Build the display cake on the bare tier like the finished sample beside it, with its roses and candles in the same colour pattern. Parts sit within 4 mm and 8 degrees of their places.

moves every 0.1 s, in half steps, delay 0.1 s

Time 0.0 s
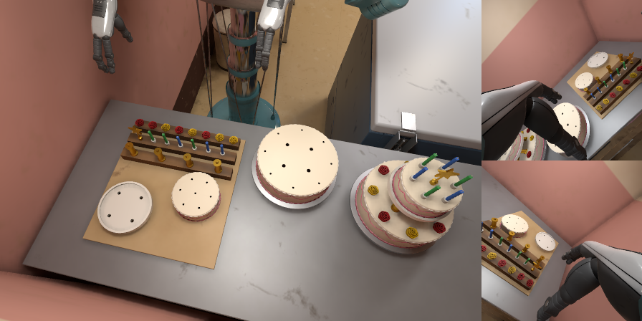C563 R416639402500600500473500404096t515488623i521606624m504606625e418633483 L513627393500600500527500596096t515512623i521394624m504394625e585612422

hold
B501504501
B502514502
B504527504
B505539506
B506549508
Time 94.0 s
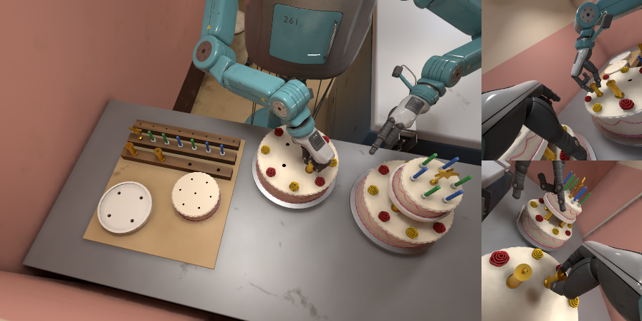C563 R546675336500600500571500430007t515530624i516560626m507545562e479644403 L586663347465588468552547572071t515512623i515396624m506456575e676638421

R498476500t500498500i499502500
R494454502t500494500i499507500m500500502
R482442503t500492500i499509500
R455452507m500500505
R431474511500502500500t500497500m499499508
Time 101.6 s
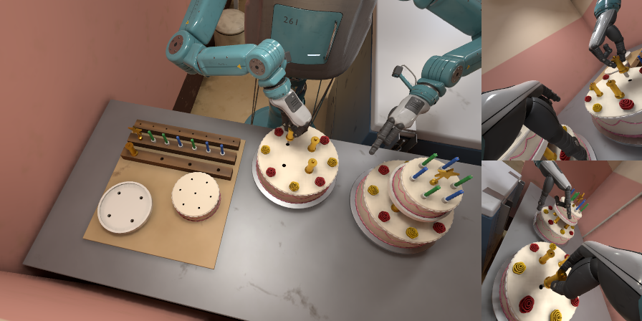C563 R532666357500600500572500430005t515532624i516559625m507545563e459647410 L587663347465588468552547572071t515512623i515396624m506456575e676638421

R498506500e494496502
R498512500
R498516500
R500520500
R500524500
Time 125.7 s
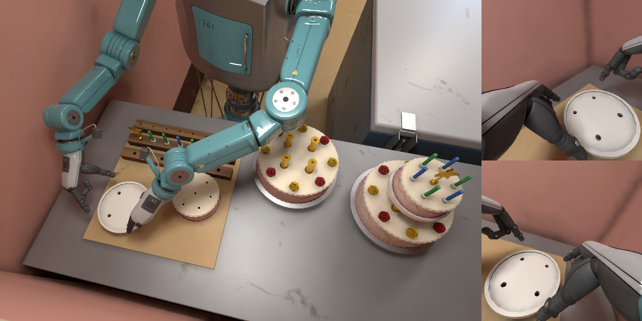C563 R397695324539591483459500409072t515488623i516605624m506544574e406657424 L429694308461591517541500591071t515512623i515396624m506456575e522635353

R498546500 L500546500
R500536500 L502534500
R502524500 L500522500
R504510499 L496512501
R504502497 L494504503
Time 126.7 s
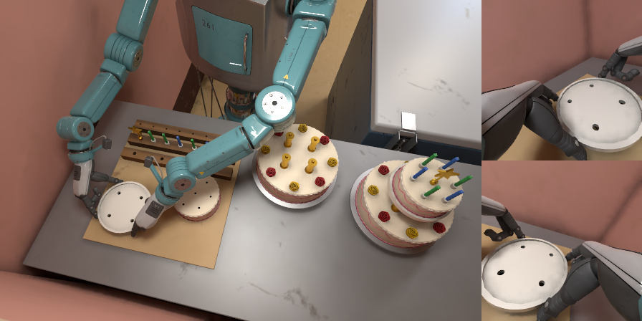C563 R398704323538591482458500409072t515488623i516605624m506544574e408658423 L428704309461591517541500591071t515512623i515396624m506456575e518640356

hold
Rt500503501i499498501 Li500502500
R500500500t500510501i499489501 Lt500494501i500507501
Rt500516501i500484501 Lt500489502i500512501
Rt500503501i500489501 Lt500488501i500497499
Rt502503501i501499501 Lt501496501i500498499m500500499
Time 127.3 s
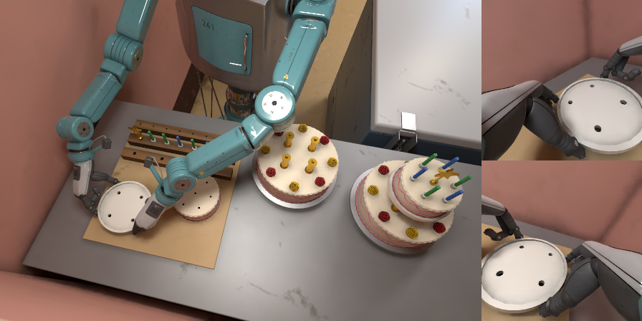C563 R397704323538591482458500409059t513496624i515595625m506544574e408658423 L428704309462591517541500591062t514507624i515404626m506456575e518640356

Rt503503502i501500502m500500497 Lt502496502i500501501m500500497
Rt502506501i501498501 Li500503501
Ri501495501m500500497 Lt502493501i501505501m500500497
R504498499m500500497 Lm500500497
R504492499m500500497 L496494503m500500497
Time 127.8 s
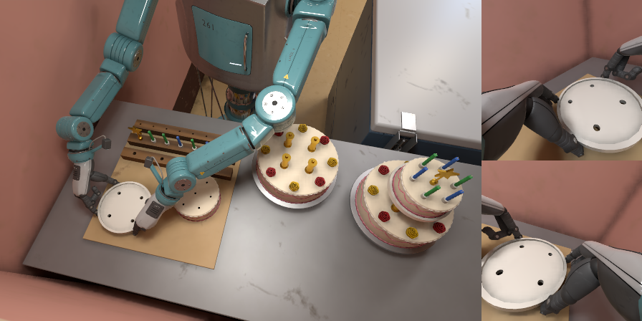C563 R397704323538591482458500409059t514496625i515596626m506544570e408658423 L428704309462591517541500591061t513505625i515403626m506456571e518640355

R504484499m500500497 L496484503m500500497
R504474497 L496472503
R504464497 L496464503
R504446497 L496448503e513468483
R504432499 L497432505e515458481
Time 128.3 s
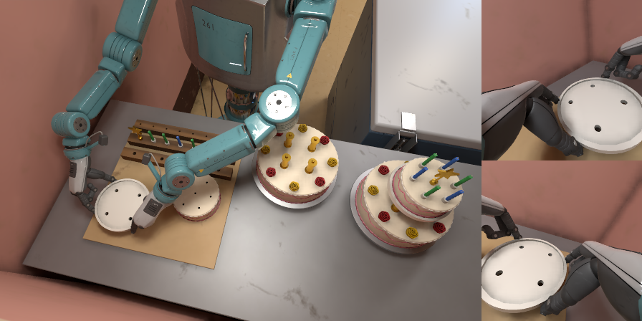C563 R397696323538591482458500409059t513496625i515596626m507544567e407658424 L428696309462591517541500591060t513505624i515404627m506456568e521636353

R504420499 L497418505
R504412499 L497412505
R504408499 L496410503
R504410497 L496410503
R502418498 L496418503
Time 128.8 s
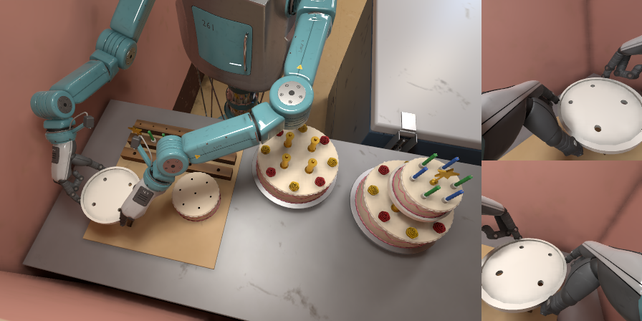C563 R397674323538591482458500409059t513496625i514596626m507544567e404652421 L428675309461591517541501591060t513505624i515404627m506456568e525625349

R504432499 L497430505e503460495
R504450499 L497450505
R504468497t504504501 L496468503
R504484497 L496486503
hold
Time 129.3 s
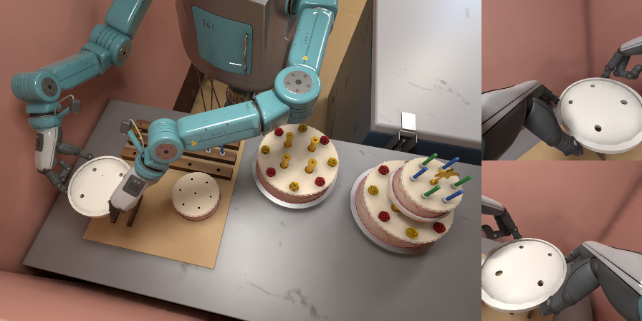C563 R397663323538591483458500409059t513496625i515596626m507544567e403648419 L428663309462591517541500591060t513505624i515404627m506456568e526618349

hold
hold
B497504504
B490513514
L501496504 B481525527
B474535538
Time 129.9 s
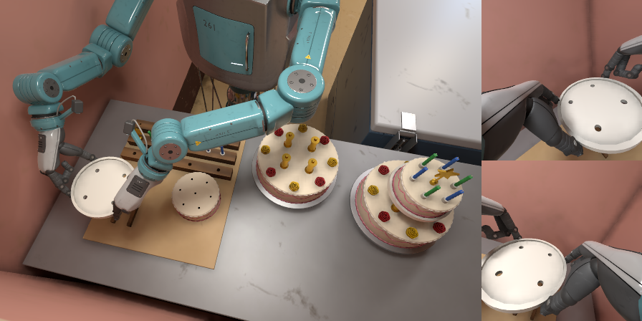C563 R405664321539591484461500408059t514496625i515595626m507544567e411647416 L436664308462591516538500592060t513505624i515404627m506456568e537618351

B470539542
B472536540
B478528531
B487516518
hold
